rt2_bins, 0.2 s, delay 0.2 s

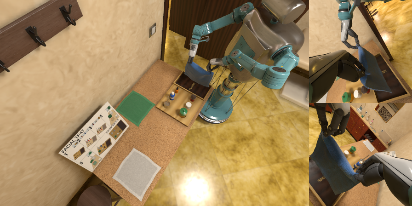R 492 -73 278, -1 0 -100, 59 81 0, 0, tips 17 42 122, 21 58 125, 6 57 125. L 375 56 292, 0 0 -100, -80 60 0, 0, tips 14 -45 122, 21 -57 126, 2 -53 124. Base. Camera 992 701 1223, -12 -45 -89, -97 24 1

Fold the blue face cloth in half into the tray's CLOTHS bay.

0 128 128 128 128 128 128 255 128 128 128 128 128 128 128 128 128 128 128 128 128 128 128 255 128 128 128 128 128 128 128 128 128 128 128 128
